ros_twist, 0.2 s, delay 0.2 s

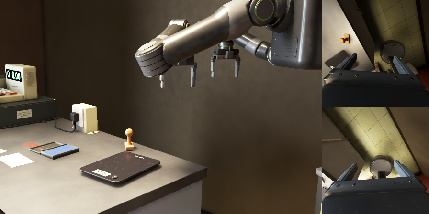R 595 73 1138, 0 0 -100, 0 -100 0, 110. L 351 393 1134, 0 0 -100, 0 -100 0, 110. Camera -894 828 1318, 94 -28 -20, -28 -96 1

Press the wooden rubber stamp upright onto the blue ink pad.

right_twist: {linear: {x: 0.001, y: 0.000, z: -0.115}, angular: {x: 0.00, y: 0.00, z: 0.00}}
right_gripper: {position: 0.110}
left_twist: {linear: {x: 0.000, y: -0.003, z: -0.115}, angular: {x: 0.00, y: 0.00, z: 0.00}}
left_gripper: {position: 0.110}
